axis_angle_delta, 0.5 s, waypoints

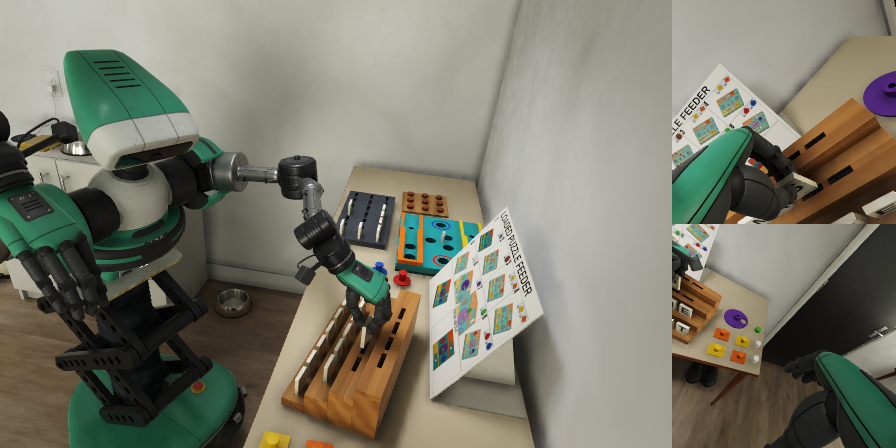R 438 -348 366, 0 0 -100, 100 0 0, 96, tips 15 -12 123, 21 106 124, 4 106 125, -13 107 122, -28 104 102. L 705 47 148, 6 10 -99, -98 -19 -8, 3, tips 14 -36 124, 24 -54 126, 6 -55 125, -10 -42 56, -22 -42 51. Base. Camera 972 -601 755, -42 77 -48, 86 51 7

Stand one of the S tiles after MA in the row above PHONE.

right position: 0.0 0.0 0.0
left position: 0.0 0.0 -1.5; rotation: 0.33 0.19 0.92 1.4; gripper: 0.0; thumb: 0.1 -1.4 -0.4; index: -0.2 0.8 -0.3; middle: -0.1 0.6 -0.3; ring: 0.0 0.0 0.0; little: 0.1 0.0 0.0
base: 0.0 0.0 0.0
